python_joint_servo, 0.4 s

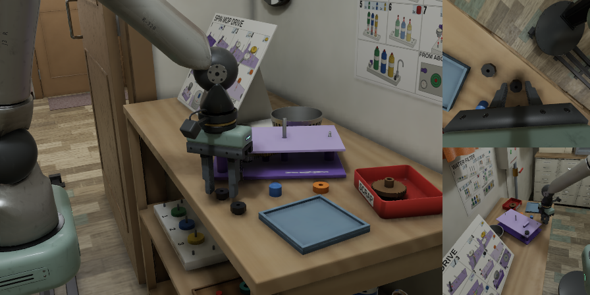R joints 48 13 27 122 -8 46 -59, 406 -162 821, 0 0 -100, -68 73 0, 38. Torso joints 354. Base. Camera 128 -935 1214, 32 88 -35, 93 -36 -5
arm.servo_j([0.834, 0.232, 0.463, 2.131, -0.140, 0.812, -1.037])
arm.gripper.move(0.038)
torso.move(0.354)
base.move(0.000, 0.000, 0.000)

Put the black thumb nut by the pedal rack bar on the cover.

arm.servo_j([0.829, 0.242, 0.460, 2.137, -0.149, 0.796, -1.032])
arm.gripper.move(0.000)
